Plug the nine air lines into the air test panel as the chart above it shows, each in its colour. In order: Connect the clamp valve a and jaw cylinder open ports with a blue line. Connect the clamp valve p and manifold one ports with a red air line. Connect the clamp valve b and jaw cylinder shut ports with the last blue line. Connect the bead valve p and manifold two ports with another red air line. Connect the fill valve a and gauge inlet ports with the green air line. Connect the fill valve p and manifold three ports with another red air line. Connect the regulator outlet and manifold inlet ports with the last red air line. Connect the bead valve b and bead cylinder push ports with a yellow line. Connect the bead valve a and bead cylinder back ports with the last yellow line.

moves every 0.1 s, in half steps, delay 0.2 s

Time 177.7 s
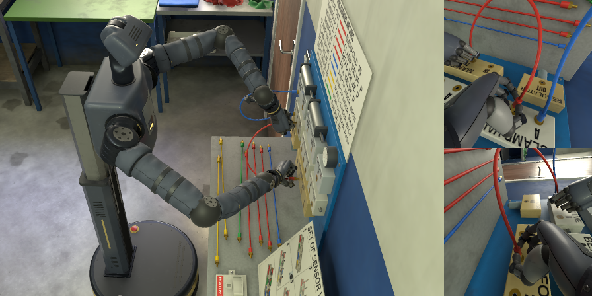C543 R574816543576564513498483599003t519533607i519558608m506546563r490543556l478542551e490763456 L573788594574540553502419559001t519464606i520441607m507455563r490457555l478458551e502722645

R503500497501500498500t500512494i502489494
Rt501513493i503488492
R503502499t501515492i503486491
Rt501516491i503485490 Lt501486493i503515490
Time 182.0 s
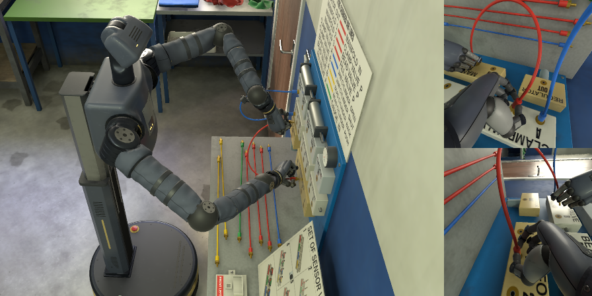C543 R575816543578561513498482598003t518534607i520558608m506546563r490543556l478542551e490764456 L570787593577538551501419559002t517465606i518442607m507455562r490457555l478458551e501722647

L504504502501488509500
L502504501501488509500
L503504503501488509500
L503502503501488509500
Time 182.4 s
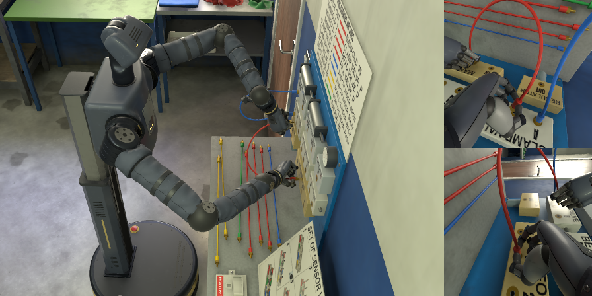C543 R575816543578561513498482598003t518534607i520558608m506546563r490543556l478542551e490764456 L570788594571542557501419559002t518465606i518442607m507455562r490457555l478458551e503722645

L503504503500488511500
L502504501500488511500
L501504503501488509500
L502502501501490507500
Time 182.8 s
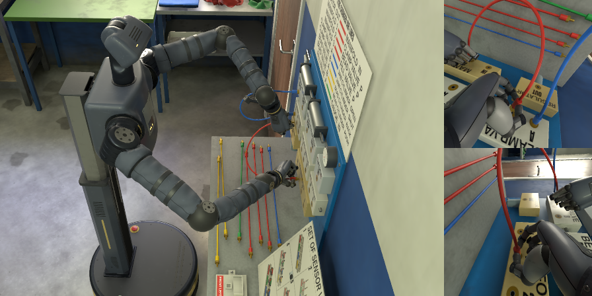C543 R575816543578561513498482598003t518534607i520558608m506546563r490543556l478542551e490764456 L570789595562547563502419559002t518465606i518442607m507455562r490457555l478458551e504722642

L502502501500494504500
hold
hold
hold
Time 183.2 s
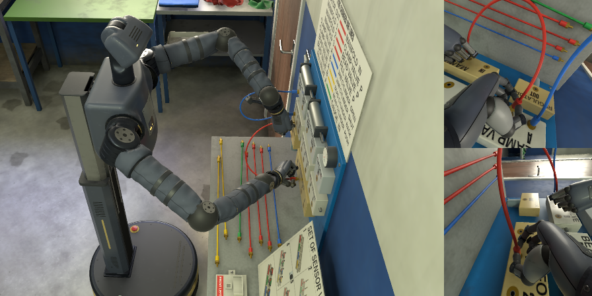C543 R575816543578561513498482598003t518534607i520558608m506546563r490543556l478542551e490764456 L570789595557549566502419559002t518465606i518442607m507455562r490457555l478458551e505722640

hold
hold
L504500502
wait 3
Rt502514493 L503502499500498500500
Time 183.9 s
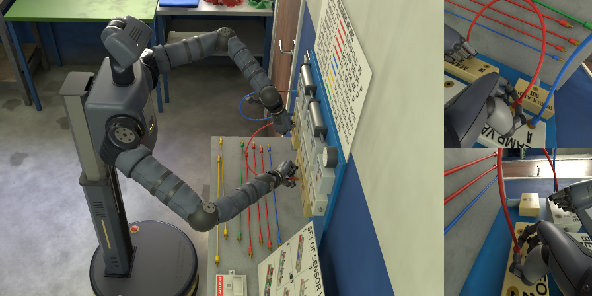C543 R575816543578561513498482598003t518534607i520558608m506546563r490543556l478542551e490764456 L570789596558549566502419559002t518465606i518442607m507455562r490457555l478458551e505722640

L506504501
L509504499
L510502498
L510500498
L509498499
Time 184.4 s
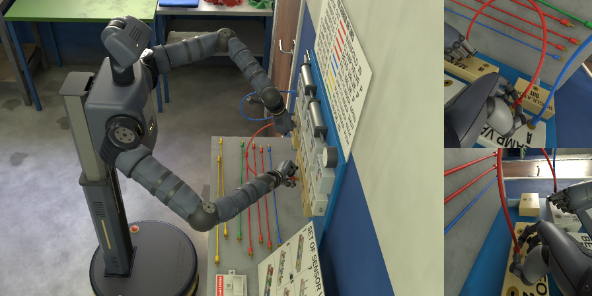C543 R575816543578561513498482598003t518534607i520558608m506546563r490543556l478542551e490764456 L571790596557549566501419559002t518465606i518442607m507455562r490457555l478458551e505723639

L509498499t500490496m500500501
L512498498t500489495i502511493
L512496498500506496500t500488494i503512492
L510494498500512489500t500487494i503513492
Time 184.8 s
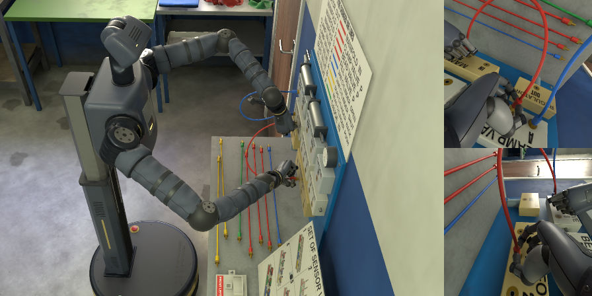C543 R575816543578561513498482598003t519534607i520558608m506546563r490543556l478542551e490764456 L572790595557549566502419559002t518465606i518442607m507455562r490457555l478458551e506723638

L508494497499518487500t500486493i503514491
L503496497499520487500t500484492i503516489
L503494497499518487500i503516490
L504494495500514489500t500485493e494494513
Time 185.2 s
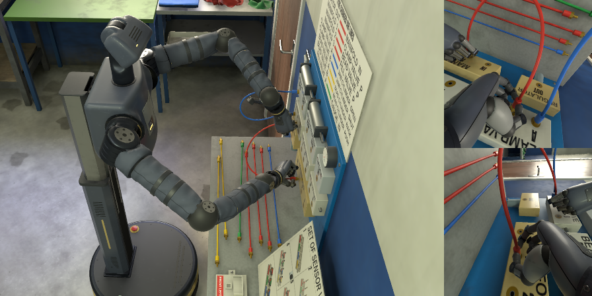C543 R575816543578561513498482598003t519534607i520558608m506546563r490543556l478542551e490764456 L573789595566545560502419559002t519465606i519442607m507455563r490457555l478458551e504723642

L505496493500514489500i502515490
L505496493499514491500
L504496495t500486493
hold
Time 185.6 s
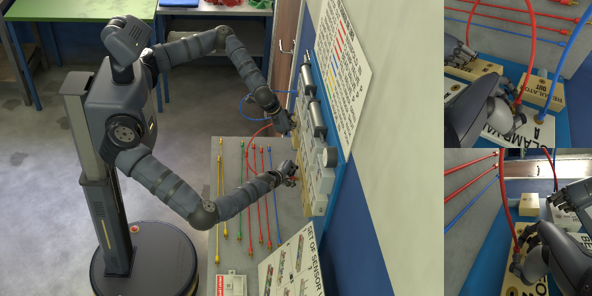C543 R575815543578561513498482598003t519534607i520558608m506546563r490543556l478542551e490764456 L574788594575539553501419558002t519465606i519441607m507455563r490457555l478458551e503723646

Lt499487493i503514491
hold
hold
L507496499
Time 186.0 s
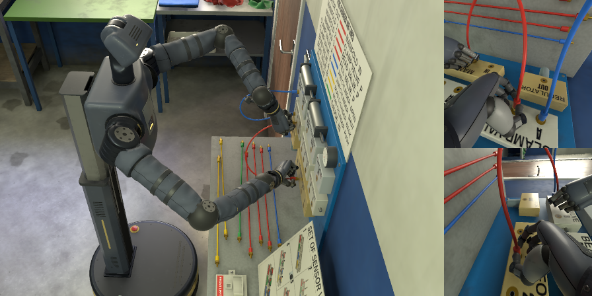C543 R575816543578561513498482598003t519534607i520558608m506546563r490543556l478542551e490764456 L574788594577539551502419559002t519465606i519441607m507455563r490457555l478458551e502723646

L511496500501500498500
L513496499
Rt502511494i501489493 L513496499t499490495i501511493
Rt501504498i500496498 L512496498t500497499i501504498
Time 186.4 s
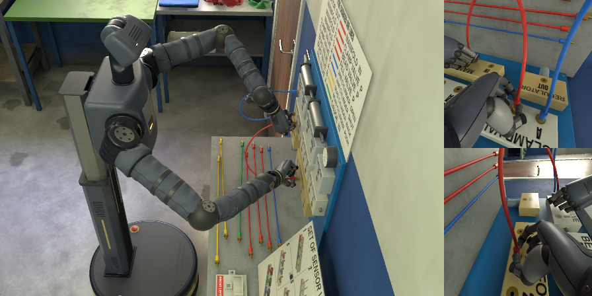C543 R575816543578561513498482598003t519534607i520558608m506546563r490543556l478542551e490764456 L574788594577538551502419558002t519465606i519441607m507455563r490457555l478458551e503723646

Rt500499500i500501500 Lt500501500i501500500
Rt499498500i499502500 Lt500503500i500498500
Rt500496502i500504500 Lt500504501i500496500
Rt500496501i500504500
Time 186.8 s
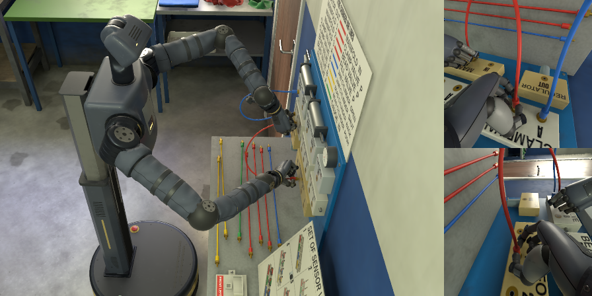C543 R575815543578561513498482598004t519533607i520559608m506546563r490543556l478542551e490764456 L576788594577538551502419558003t519466606i519441607m507455563r490457555l478458551e503723645

Rt500498500 Lt500502500
Rt499500499i499502500m500499505r500498503l500499501 Lm500501504r500502504l500501503
R497500503i498501500m500498507r500498506l501498505 L497500501t499501500i499499501m500501506r500501503
R488504508500500496500t499500499m500498507r500499504l500498504 L486500498500506496500r500502507l501502506
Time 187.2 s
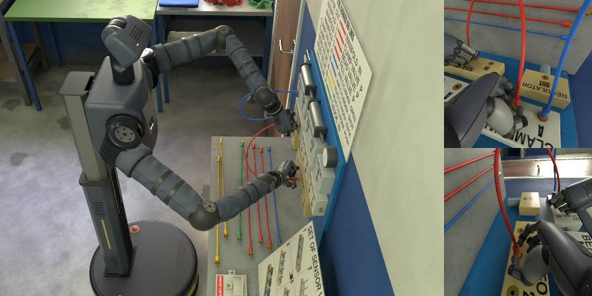C543 R575816543578561513498482598009t519530607i520563608m506546563r490543556l478542551e490764456 L576788594577538551502419558008t519469606i519437607m507455563r490457555l478458551e503723645

R481506505500502489500m500499506r500499503l501499506 L476500496499510493500m499500506r500501504l501501503
R479504498m500500504r500500502l500499504 L473500497m499500505
R482498497500502496500m500500503l501500504 L478498499m500501505r500500502l500500502
R489498500r500500502l500500502 L489500500m500500502r500500502
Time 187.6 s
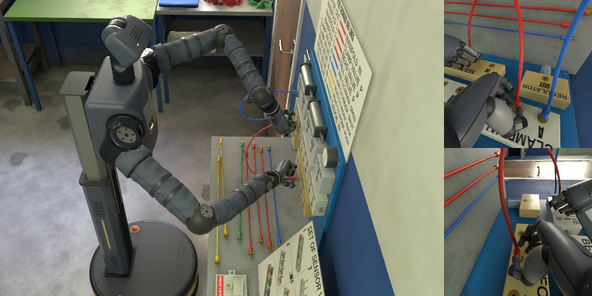C543 R573817544580558512498482598008t518530606i518564608m506543571r490541561l479539556e484772456 L573788593580536547502419559008t518470606i518437608m506456570r490459562l478460556e501723648

Rm500500501r500500502 Lm500500501r500500502
Rr500500502l500500501 Lm500500501r500500502l500500502
Rt499504500i500495500m500500501r500500503 Lt499496500i500504500r500501502l501501502
R500500500t499505500 Lt499495500i500505500
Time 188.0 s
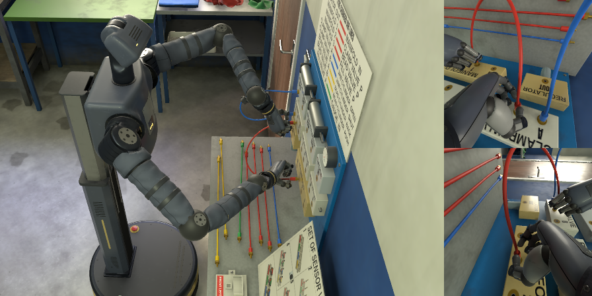C543 R571816543581557512498482598008t518530606i518564608m506543573r490541564l478539559e483774455 L571788593580536547502419559008t518470606i518436608m506456573r490459564l478460558e501723649

Ri500495500 Lt500495500r500500501
Rt500503500i500494500 Li501505500
Rt500497500 Lt500503500i500505500
Rt500498499i500499499 Lt500500498i500503498
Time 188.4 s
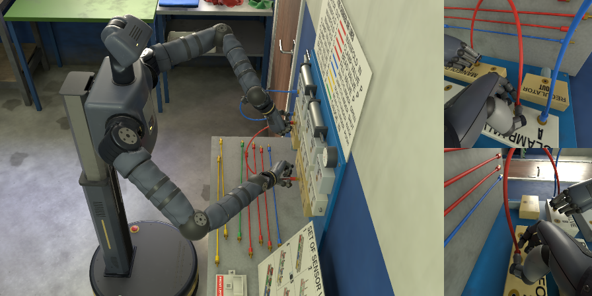C543 R571816543581557512498482598002t517534607i518559608m506543574r490540566l479539560e483774455 L571788593580536547502419559002t517466607i518441608m506457574r490460566l479461560e501723649

Rt501506496i502493495m500500499r500500498l500500499 Lt501491494i502510493m500500497r500500498l500499498
Rt502515492i503487490m500500497r500500497l500500497 Lt502482489i503515489r500500497l501500497
Rt503521489i504481487l501500497 Lt503480488i504517488m500500497
Rm500500497r500500497 Lt502479488i504519487m500500497r500500497l501500497
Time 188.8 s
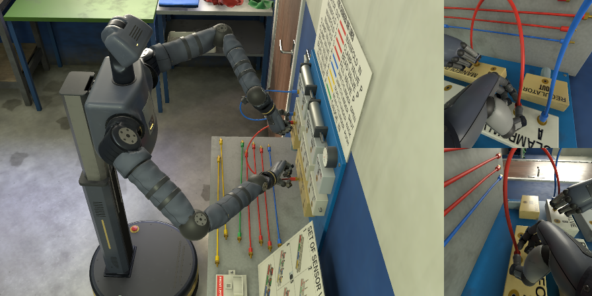C543 R571816543581557512498482598002t517533606i519557608m506543574r490540565l478539559e483774455 L571788593580536547502419559002t518467606i518442608m506457573r490460565l479461559e501723649

Rt502521488i504480486m500500497r500500497l501501498 Lm500500497r500500497
R504500500m500500497l501500498 L506498501t502479487m500500497l500500498
R509500499t502521487m500500497r500500497l500500498 L516498503i504520486m500500497r500500497l500500498
R514500497m500500497l500500498 L523496503
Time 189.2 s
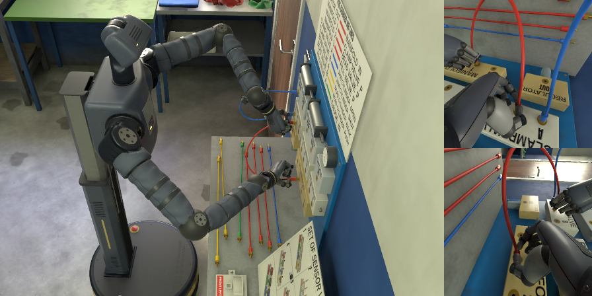C543 R571816543581557512498482598002t518533607i519557609m506543570r491540562l479540556e483774455 L571788593580536547502419559002t518466607i519442608m506457569r490460561l479461555e501723648

R521502496m500500497r499500497l500500498 L529498504m500500497r500499497l500499498
R526504496 L533498505
R530504496m500500497r500501498l500501498 L534498506i504519488m500500497l500499498e504496491
R535504495 Le500490496
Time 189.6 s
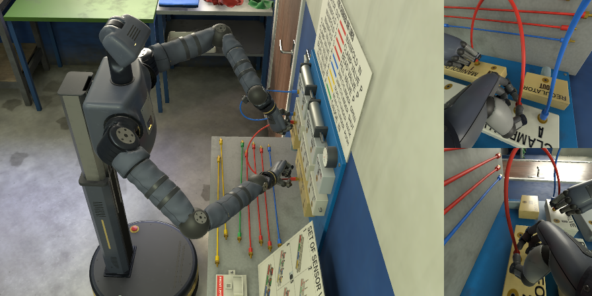C543 R571816543581557512498482598002t518533607i519557608m506543566r490540559l479540553e485772456 L572787593580536547502419559002t519466607i519442607m506457566r490459558l479460553e502723648

R535504494 Lm500499498r499499499l500499499
Rt501521487m500501499r499501499l500501499 L527502507
R527508494 L525502508
R512510497 L515504506r500499499l500499499
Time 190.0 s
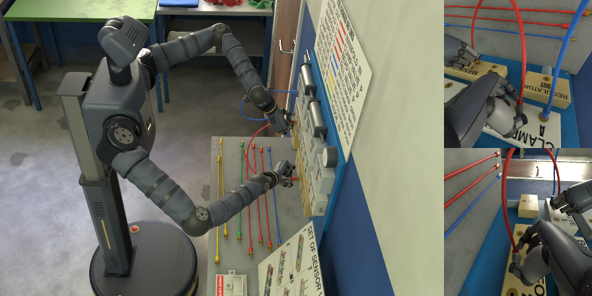C543 R573815543581557513497482598001t519533607i519556607m506543563r491541557l479541552e486770456 L573786593580536547502419559002t520466606i518442607m506456563r490459557l478459552e502722647

R498510499m500501500r500501499 L505506504
R488510502 L497506503
R484510502 L492504503
R484510502 L491504505i505520486m500499500r500499500
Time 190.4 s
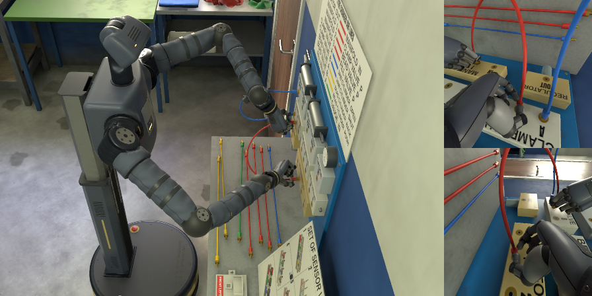C543 R573815543581557512498482598001t519534607i518556608m506545563r490542556l478542551e485773455 L572787593581536547502419559002t520466606i518442608m506456563r490458556l478458551e501722648

L492502503
hold
hold
R495508502 L501502503
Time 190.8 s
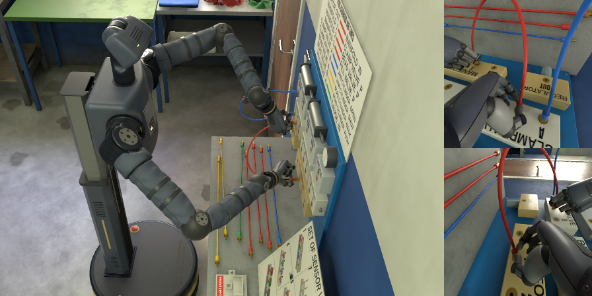C543 R572815543581557512498482598001t516534607i518556609m506545563r490542556l478542551e484774455 L572787593581536547502419559002t518466607i518443609m506455563r490457556l478458551e501722648

R499506502t504516491i503485490 L503502503t502484491i503515490
Rt501506497i501494497 L505500504t501494497i501506497
Rt500499500i500501500 Lt500501500i500499500
Rt500498500i500502500 L503502503t499503500i499498500
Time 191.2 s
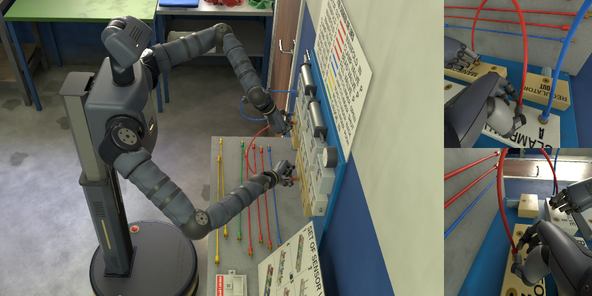C543 R572815543581557512498482598001t516534607i519556609m506545563r490542556l478542551e484773455 L572787593580536547502419559002t518466607i519443609m506455563r490457556l478458551e501722648

Rt500496500i499504500 Lt500504501i499496500
R500504500t500495501i499505500 Lt500505501i499495500
Rt501494501i499507500m500499505r500500503l500499501 L502500501t500504500i499494499m500501505r500502503l500502504
Rt501498499i499505499m500498507r500499504l501498505 Lt500501499i500496499m500502507r500501503l500501503
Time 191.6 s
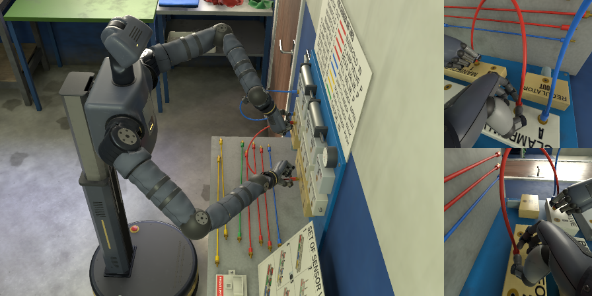C543 R572816543581557512498482598005t516531607i518559609m506545563r490542556l478542551e484774455 L572788593580536547502419559007t518469607i518440609m506455563r490457556l478458551e501722648

Rt502501499i500502499m500498508r500498507l500499504 Li500498499m500502507r500502507l501502506
Rm500500506r500500504l500499503 Lm500500506r500500504
Rm500501504r500500503l500500502 L498500499i500501500m500500504r500500504l500500503
R493500501m500500502r500500502 L492500499m500500503r500500502l500500502
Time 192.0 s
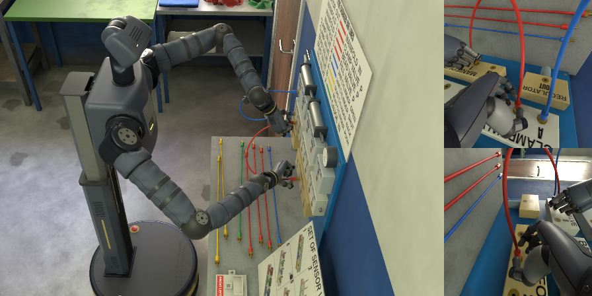C543 R572816543581557512498482598010t517529607i518564608m506543570r490541562l478540555e484774455 L572788593580536547502419559010t518471606i518435608m506457570r490459561l478460555e501722648

R487500501m500500502r500500502l500500502 L487500501m500500502r500500502l500500502
R489500500r500500502
Rr500500502l500500502 L496498500r500500502
Lr500501501l501500501
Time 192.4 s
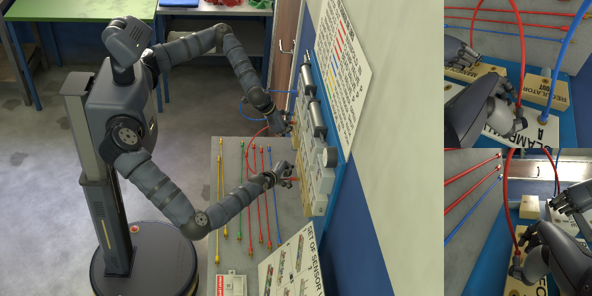C543 R571816543581557512498482598009t518530607i518564608m506543574r490541564l478540557e483775455 L571788593580536547502419559009t518470606i518436608m506457574r490459564l478460558e501722649

Rr500499501l501500501 Lr500501501
Rl501500501
hold
Rl500499501
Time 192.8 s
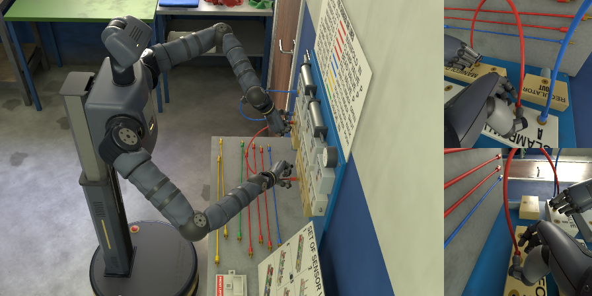C543 R571816543581557512498482598009t518530607i518564608m506543574r490540566l479540559e483775455 L570787593580536547502419559009t518470606i518436608m506457574r490460566l479461559e501722649

L498500499
L498500499
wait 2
R500502500t500505500i501495500 L499502502t500495500i501505500
R502504501 L503504503
R506504501i500495500 L509502504i501505500
R509500499t500500499i500498500 L514498502i500504500
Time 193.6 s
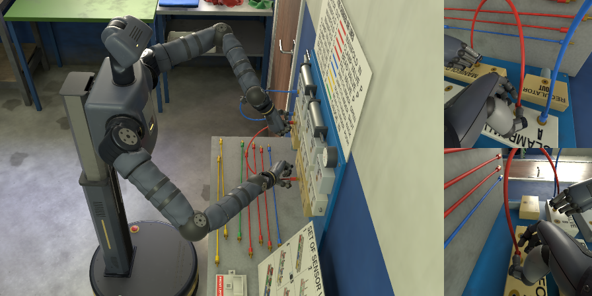C543 R571817543581557512498482598004t518533607i518561608m506543574r490540566l478539560e483775455 L570788593580536547502419559004t518467606i518439608m506456574r490460566l479461559e501722649

R512498498t500502498i500496498m500500499r500500499l501500499 L517498501t500500499i500502499
R512500497t501509494i502490494m500500497r500500497l501500497 L518496503t500498498i500504497m500500498r500500498l500500498
R515502496t501512493i502488492 L519496506t500495498i501506497m500500497r500500497
R518502495t501514492i503487492m500500497r500500497 L517498505t500494498m500500497l500500497
